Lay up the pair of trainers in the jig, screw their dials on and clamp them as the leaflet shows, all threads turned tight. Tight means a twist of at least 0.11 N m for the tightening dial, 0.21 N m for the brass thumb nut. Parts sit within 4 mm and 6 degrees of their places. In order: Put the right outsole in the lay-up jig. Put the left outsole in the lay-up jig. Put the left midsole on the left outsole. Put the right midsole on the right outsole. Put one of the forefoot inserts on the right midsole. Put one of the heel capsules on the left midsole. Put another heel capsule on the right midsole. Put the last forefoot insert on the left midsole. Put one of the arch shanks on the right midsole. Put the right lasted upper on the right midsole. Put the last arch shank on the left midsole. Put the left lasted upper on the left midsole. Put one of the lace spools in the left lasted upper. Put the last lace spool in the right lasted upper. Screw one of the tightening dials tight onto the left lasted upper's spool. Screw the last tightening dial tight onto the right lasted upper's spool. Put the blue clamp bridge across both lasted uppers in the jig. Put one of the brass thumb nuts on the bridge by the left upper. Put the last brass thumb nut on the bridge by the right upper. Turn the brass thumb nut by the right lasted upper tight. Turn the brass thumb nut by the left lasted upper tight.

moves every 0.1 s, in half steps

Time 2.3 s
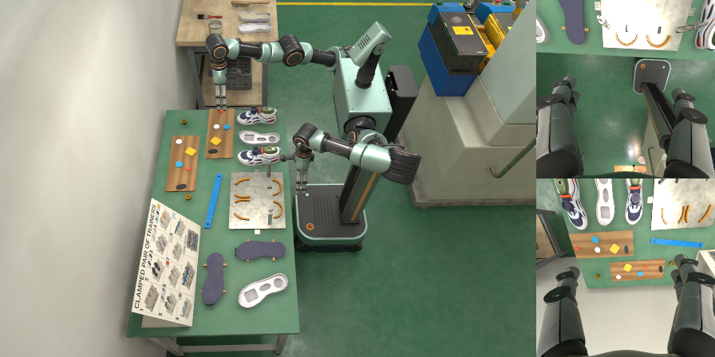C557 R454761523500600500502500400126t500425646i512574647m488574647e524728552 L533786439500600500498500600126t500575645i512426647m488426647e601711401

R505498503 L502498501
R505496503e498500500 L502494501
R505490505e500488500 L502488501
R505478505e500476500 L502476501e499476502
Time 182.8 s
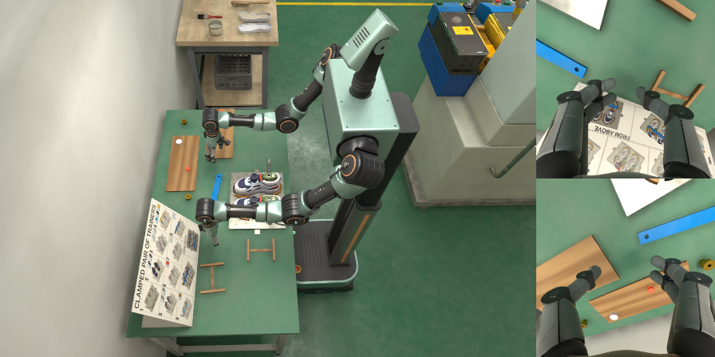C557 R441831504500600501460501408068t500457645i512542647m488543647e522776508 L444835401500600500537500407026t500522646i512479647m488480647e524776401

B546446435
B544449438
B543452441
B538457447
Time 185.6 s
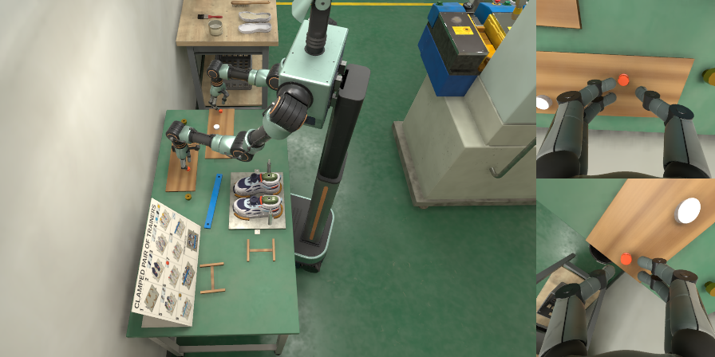C557 R438846591500600500432500427030t500477645i512524646m488524646e515778569 L406846493500600500504500400026t500522646i512479647m488480647e480776466

Rt500502500i500498500m500499500
Rt500509498i500493499m500494499
Rt500495502i500502502m500502502
Ri500502501
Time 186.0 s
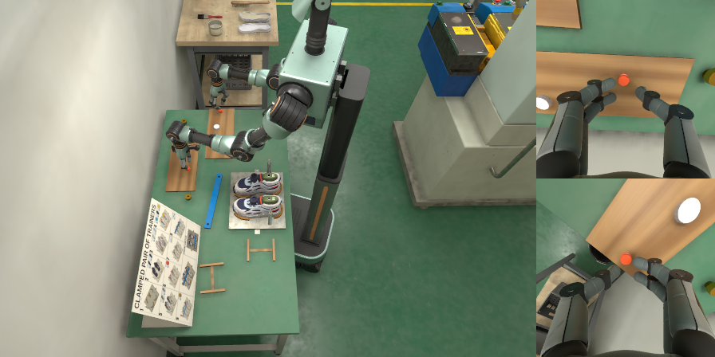C557 R438846592500600500432500427017t500484644i512517645m488518645e515778569 L406846493500600500504500400026t500522646i512479647m488480647e480776466

Rt500494502
L504498499
L506496499
hold
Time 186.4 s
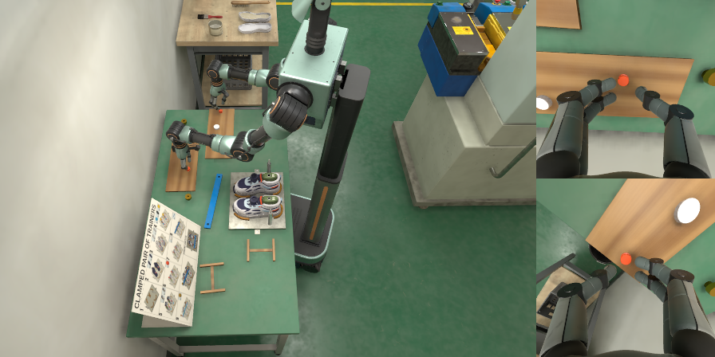C557 R438846591500600500432500427025t500478645i512521646m488520647e515778569 L406845493500600500504500400026t500522646i512479647m488480647e481776466

hold
hold
R504522501 L500524500
R505544503502500501500 L497546503500502502500
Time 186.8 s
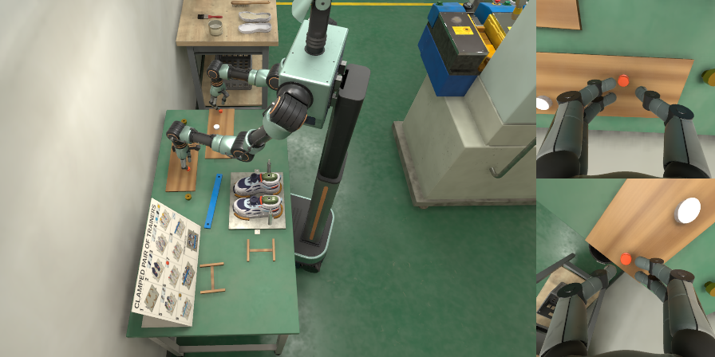C557 R438847591500600500432500427025t500478645i512521646m488520647e514777570 L406847493500600500504500400026t500522646i512479647m488480647e480776466

R505548503 L499548502
R502534500 L500534500
R502518500 L503518497
L501504498500500500500
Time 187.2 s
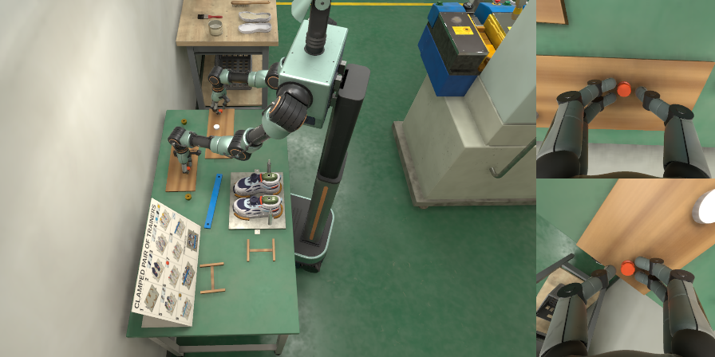C557 R439855592500600501432500427025t500478645i512521646m488520647e513777570 L406855493500600500503500400026t500522646i512479646m488480647e478775466

hold
hold
hold
Rt500504500i500496500m500496500 L502498500t500495500i500504500m500505500
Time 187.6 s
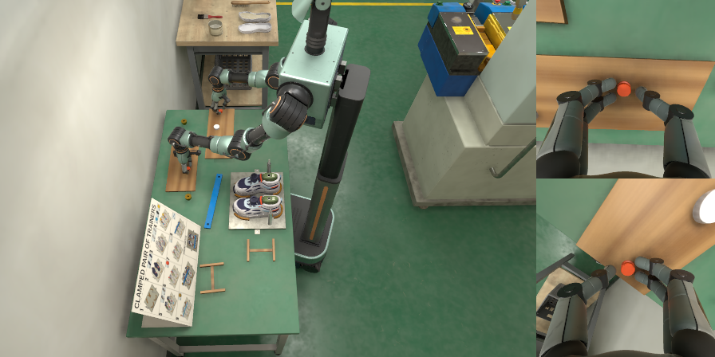C557 R439855592500600501432500427025t500478646i512521646m488520647e513777570 L405855493500600500503500400026t500522646i512479646m488480647e478774466

Rt500505500m500495500 Lt500494500i500505500
Rt500505500i500495500m500495500 Lt500494500m500506500
Rt500505500i500495500m500495500 Lt500494500i500505500m500506500
Rt500505500i500495500m500495500 Lt500494500i500505500m500506500
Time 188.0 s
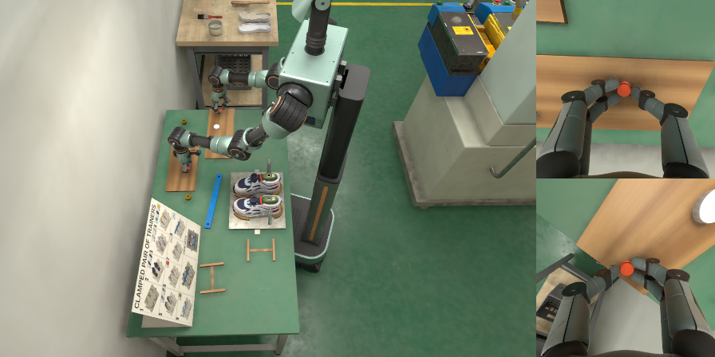C557 R439855592500600501432500427014t500484646i512516647m488515647e513777570 L405855493500600500503500400014t500515646i512484647m488486647e478774466

Rt500505500i500495500m500495500 Lt500499500i500501500m500506500
Rt500502499i500499499m500498499 Lt500497498i500502499m500502499
Rt500503498i500498499m500497498 Lt500495497i500503498m500502498
Li500503499
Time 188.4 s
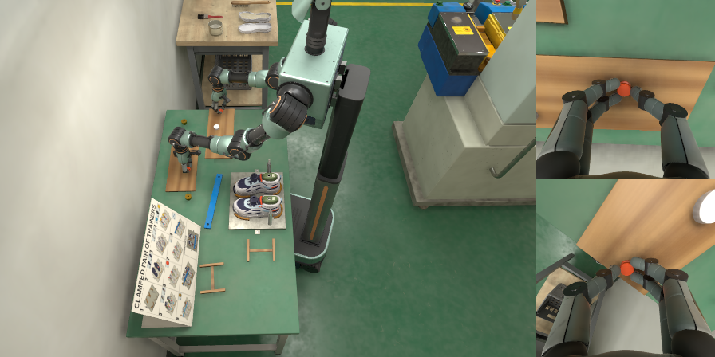C557 R439855592500600501432500427013t500485646i512515647m488514647e513777570 L405855493500600500503500400012t500515645i512484647m488487647e478774466

Rm500498499
Lt500496499m500503499
hold
hold
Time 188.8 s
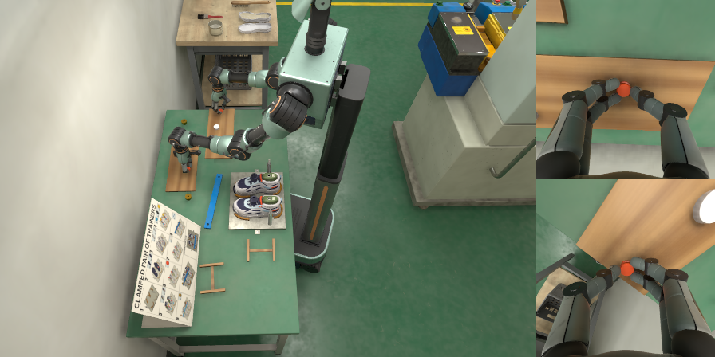C557 R439855592500600501432500427013t500485645i512515647m488514646e513777570 L405855493500600500503500400012t500514646i512484647m488487647e478774466

R503486497 L514474490
R503474497 L528452481
R502462500 L552446461
R504458499 L573452445
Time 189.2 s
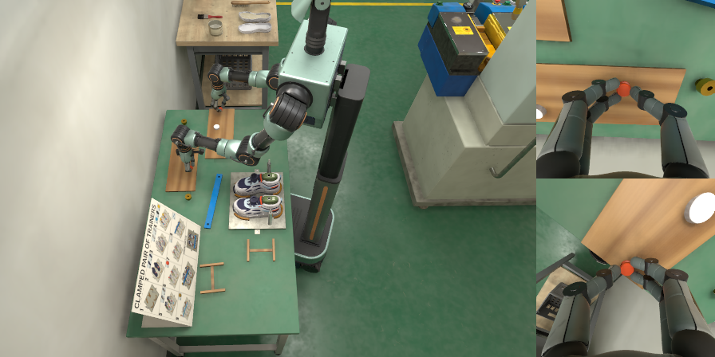C557 R439850592499600501432500427013t500485645i512515647m488514646e515778569 L412847488499600500503500400012t500514646i512484647m488487647e486780463

R502462500 L587456434
R501472498 L591456433
R502484500 L589456433500498498500
L588456431
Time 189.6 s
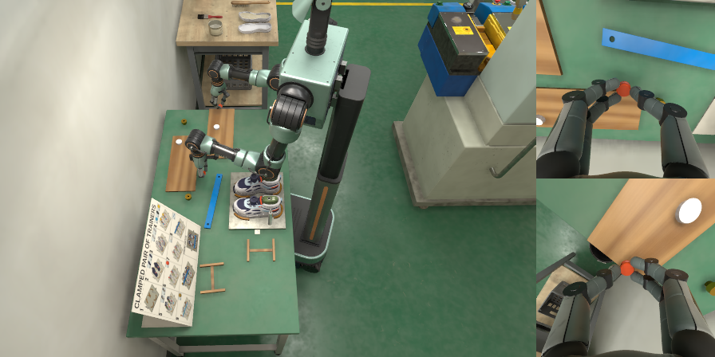C557 R439845592499600501432500427013t500485645i512515647m488514646e515778569 L428839476499600501503501400012t500514646i512484647m488487647e505787452

L589456433
L589458433
L592456430
L590456431
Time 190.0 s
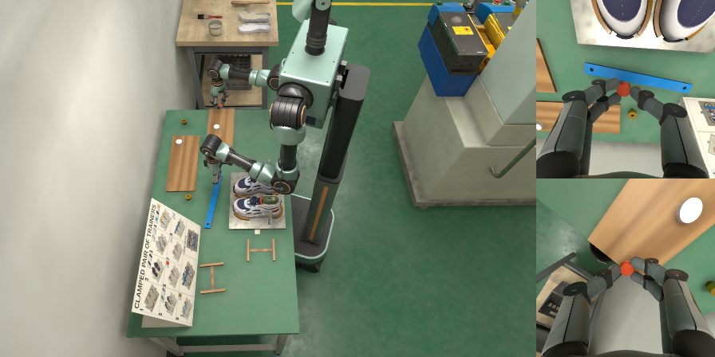C557 R439845592500600501432500427013t500485645i512515647m488514646e515778569 L449828461499600500504500400012t500514646i512484647m488487647e520787436

L589458433
L583460437500498498500
L572464448
L553474463
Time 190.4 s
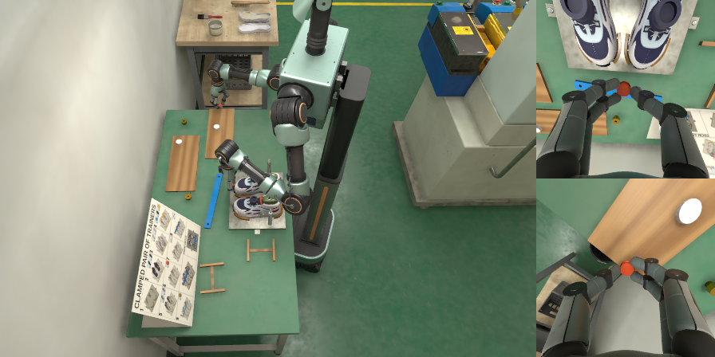C557 R439845592500600501432500427013t500485645i512515647m488514646e515778569 L465821449499600500504500400012t500514646i512484647m488487647e530777408

L530486480
hold
hold
L500498502
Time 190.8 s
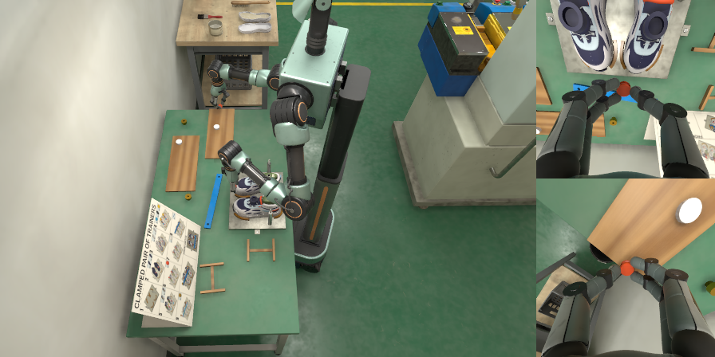C557 R439845592500600501432500427013t500485645i512515647m488514646e515778569 L467820447500600500505500400012t500514646i512484647m488487647e530772400

hold
B492501499
B477503498
B461505497
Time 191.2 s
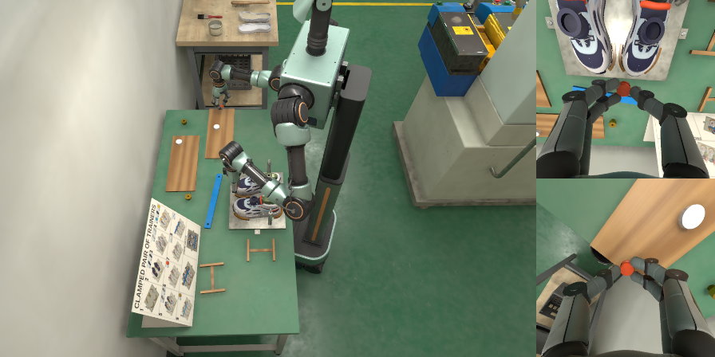C557 R443846591500600500432501427012t500485645i512515647m488514646e519778568 L470820446501600500504500400012t500514646i512484647m488487647e533772398

B453507497
B452507497
Lt500497499i500504498 B461506497
B476503498
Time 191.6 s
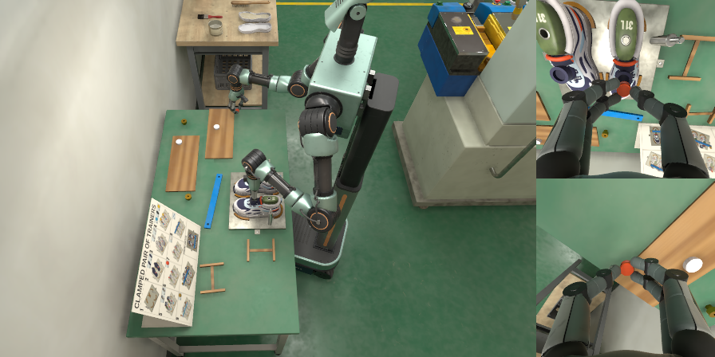C557 R464844582499600501431500428013t500485645i512515647m488514646e537778560 L490819437499600500503500400012t500514646i512484646m488487647e550772390

hold
hold
hold
hold
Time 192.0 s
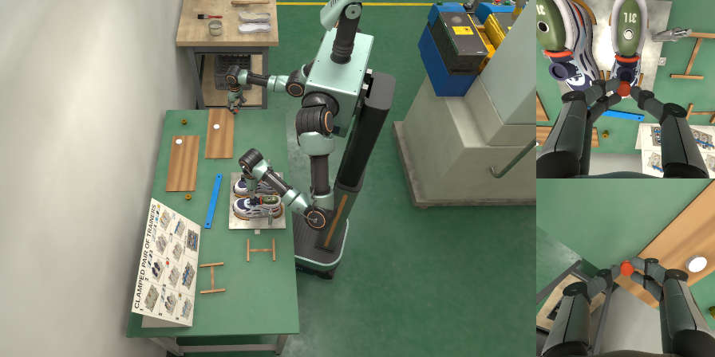C557 R460846584500600501431501428013t500485645i512515647m488514646e538778559 L486820439501600500503500400012t500515646i512485646m488487647e551773390

hold
hold
hold
hold
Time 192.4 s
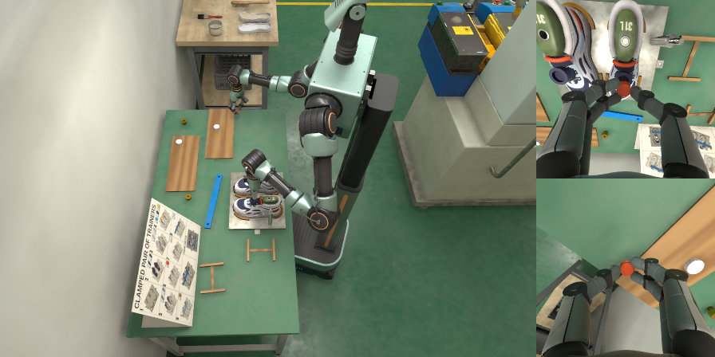C557 R463845582499600501431500428013t500485645i512515647m488514646e538778559 L489820437500600500503500400012t500515646i512485646m488487647e551772390

hold
hold
L499498502
R506496499 L499496502
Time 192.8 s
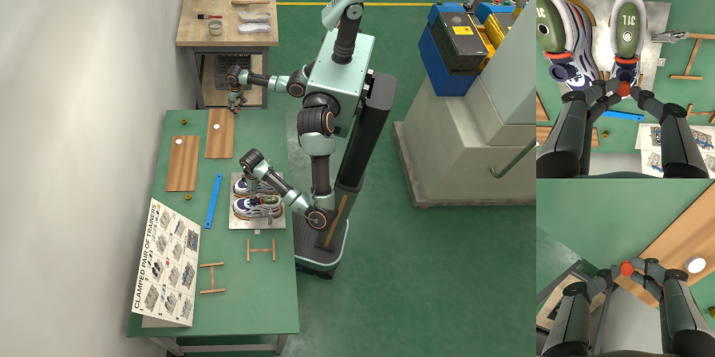C557 R462845583500600501431500428013t500485645i512515647m488514646e538778559 L487820438500600500503500400012t500515646i512485646m488487647e551773390

L498496500
hold
hold
hold
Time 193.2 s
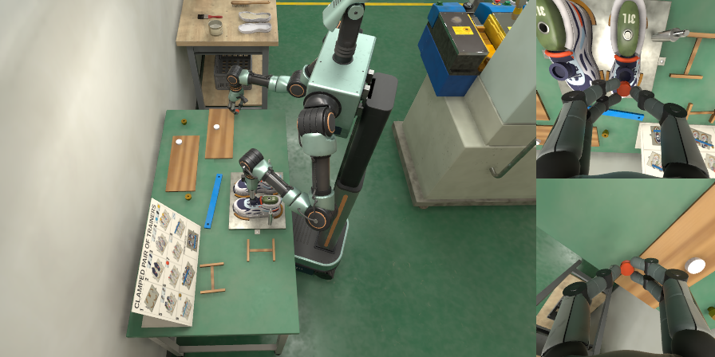C557 R462845583500600501431500428013t500485645i512515647m488514646e538778559 L487820438500600500503500400012t500515646i512485646m488487647e550773391

hold
hold
hold
hold
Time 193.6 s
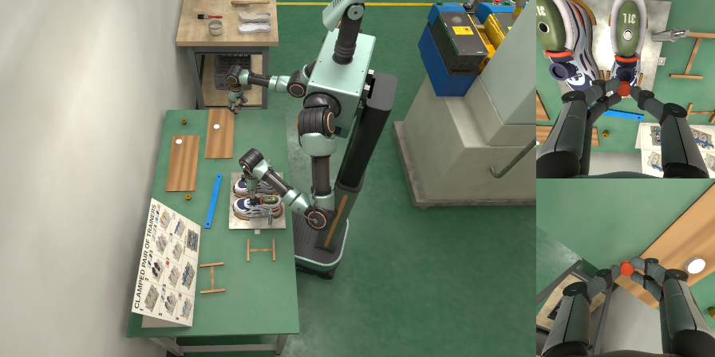C557 R462845583500600501431500428013t500485645i512515647m488514646e538778559 L487820438500600500503500400012t500515646i512485646m488487647e550773391

hold
L504500501
hold
hold
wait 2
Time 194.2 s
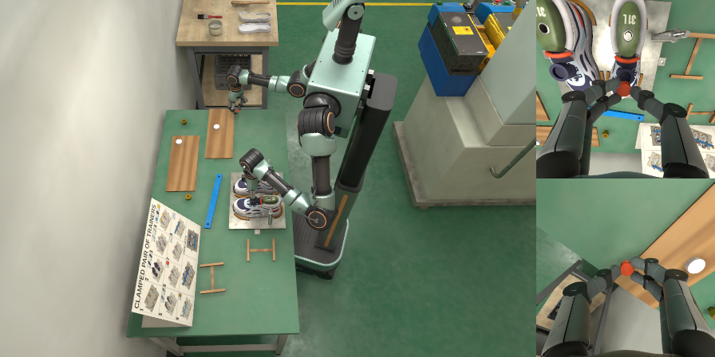C557 R462845583500600501431500428013t500485645i512515647m488514646e538778559 L487820438500600500503500400012t500515646i512485646m488487647e551773391

hold
hold
L506520499
L507540496
L508542498
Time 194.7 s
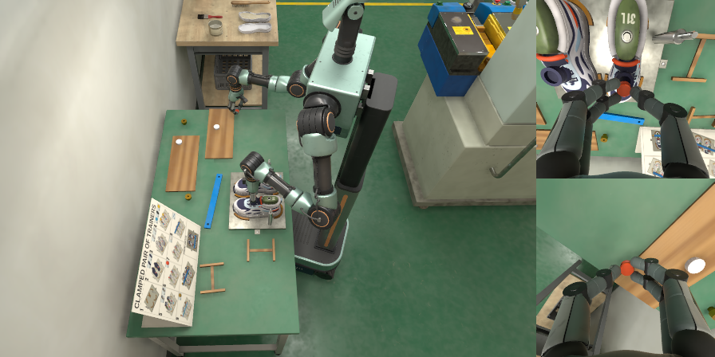C557 R462845583500600501431500428013t500485645i512515647m488514646e538778559 L488825438500600500503500400012t500515646i512485646m488487647e553774393

L504532499
L502516501
L502504500
hold
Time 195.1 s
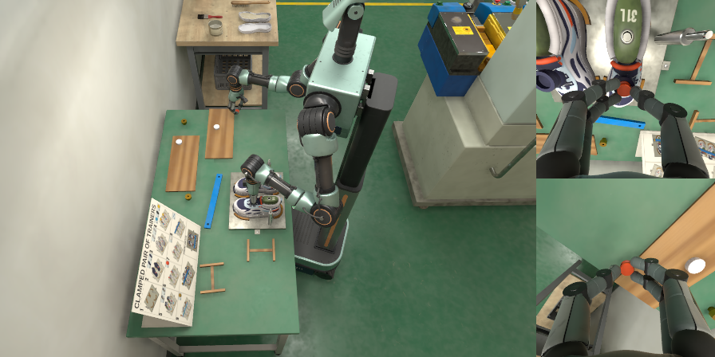C557 R462845583500600501431500428013t500485645i512515647m488514646e538778559 L488829438500600500503500400012t500515646i512485646m488487647e555775396

hold
hold
Lt500498499i500501500m500501500
Lt500499500i500501500m500501500
Lt500502500i500498500m500498500
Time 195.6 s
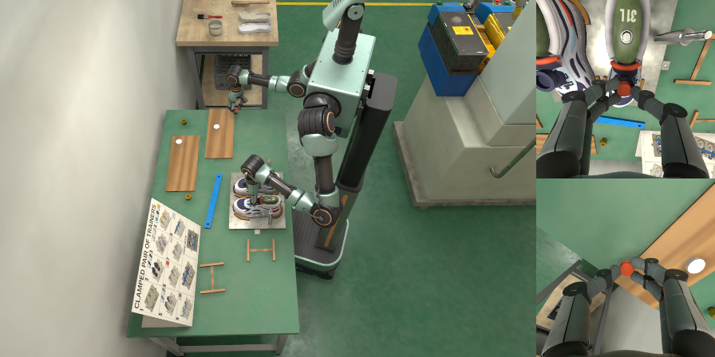C557 R462845583500600501431500428013t500485645i512515647m488514646e538778559 L488828438500600500503500400013t500515646i512484646m488487647e555775395

Lt500503500i500497500m500497500
Lt500504500i500496500m500496500
Lt500504500m500496500
Li500499500m500497500
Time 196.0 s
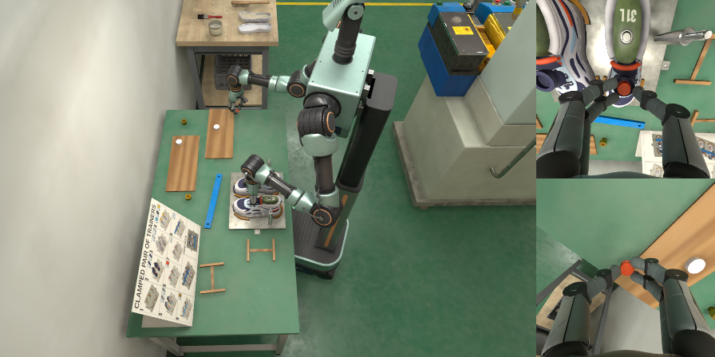C557 R462845583500600501431500428013t500485645i512515647m488514646e538778559 L488828438500600500503500400020t500519646i512481646m488483647e555775395

hold
L502486501
L502462501
L502456500
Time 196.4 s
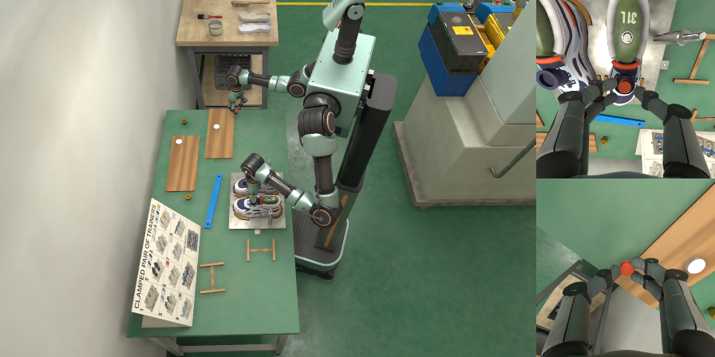C557 R462845583500600501431500428013t500485645i512515647m488514646e538778559 L488827438500600500503500400023t500520646i512480646m488481647e554774394

L502474500
L502492500
hold
hold
